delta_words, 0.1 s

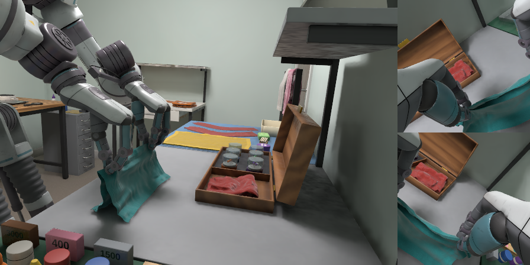R -171 198 556, 3 100 0, 98 -3 -19, 0, tips 21 50 154, 30 67 155, 5 61 155. L -121 198 738, 3 100 -2, -96 3 28, 0, tips 21 -46 154, 29 -65 155, 6 -61 154. Camera 1096, 1 22 98, 100 -6 0

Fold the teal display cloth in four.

R right 13 up 11 near 3 tipright 1t501517494i499488495m501495498 L right 13 up 11 near 3 tipright 1t502481494i499512496m500503498
